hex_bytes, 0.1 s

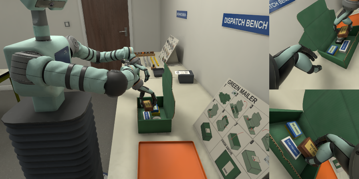R 46 475 850, -1 98 -20, 99 4 15, 40, tips 13 13 105, 18 65 105, 4 65 105. L 28 424 1083, 1 97 -26, -92 11 38, 25, tips 13 -20 104, 17 -58 106, 3 -58 105. Base. Camera 585, -2 41 91, 100 5 0

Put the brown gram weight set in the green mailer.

8A07F889B81580286AB008008008008008008007F27FE7FE800800800800800800B11800800800800800800800800800800800800
